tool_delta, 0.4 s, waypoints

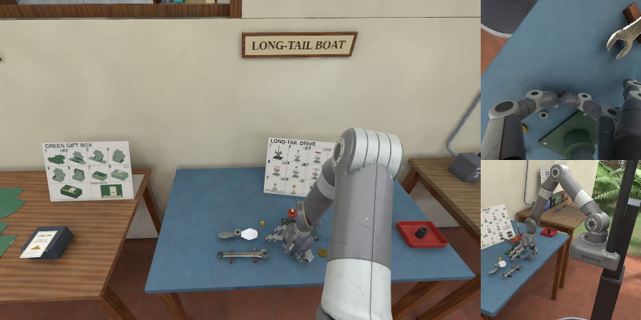R 220 912 510, -5 100 5, -71 -7 70, 8, tips 0 -18 158, 30 114 165, 0 13 160, -30 115 165. Base. Camera 927, 0 63 78, 100 0 0

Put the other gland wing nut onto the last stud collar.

R496508437500500499492t500503498i500487508m500495498r500487508 B500500500
